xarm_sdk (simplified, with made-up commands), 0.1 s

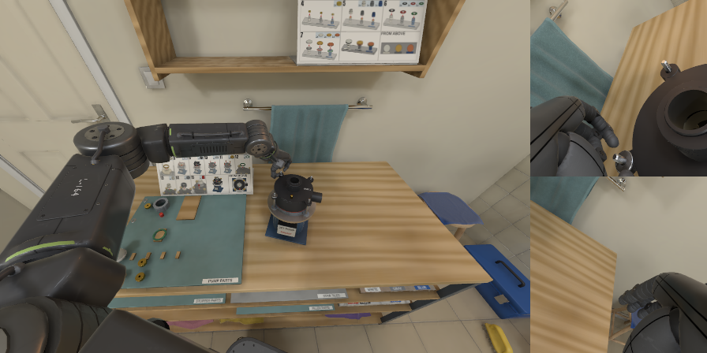R 419 -385 383, 0 0 -100, 100 0 0, 81, tips 13 -10 103, 18 89 104, 3 90 105, -11 90 102, -24 88 86. L 587 116 209, 0 0 -100, -90 43 0, 14, tips 14 -20 91, 15 -58 92, 5 -36 60, -8 -34 51, -18 -33 47. Base. Head 18 42. Camera 133 25 612, 71 23 -67, 31 -95 0
right.set_servo_cartesian([418.8, -384.7, 382.6, -179.9, -0.1, 90.1])
right.set_gripper_position(850)
right.move_thumb(12.5, -10.4, 103.3)
right.move_index(17.8, 89.0, 104.3)
right.move_middle(3.3, 89.6, 105.3)
right.move_ring(-10.5, 89.9, 102.2)
right.move_little(-23.7, 87.8, 85.8)
left.set_servo_cartesian([587.3, 116.0, 208.8, -179.9, 0.0, -115.2])
left.set_gripper_position(151)
left.move_thumb(14.3, -20.4, 90.7)
left.move_index(14.5, -58.3, 91.5)
left.move_middle(5.1, -36.5, 60.0)
left.move_ring(-8.4, -34.4, 51.4)
left.move_little(-17.9, -33.2, 46.6)
base.move(0.0, 0.0, 0.0)
head.move(17.9, 41.9)

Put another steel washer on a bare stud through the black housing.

right.set_servo_cartesian([418.7, -384.6, 382.6, -179.9, 0.0, 90.1])
left.set_gripper_position(158)
left.move_thumb(14.1, -20.4, 90.7)
left.move_index(14.5, -58.5, 91.5)
left.move_middle(5.1, -36.8, 61.4)
left.move_ring(-8.4, -34.6, 54.5)
left.move_little(-18.2, -33.3, 48.3)
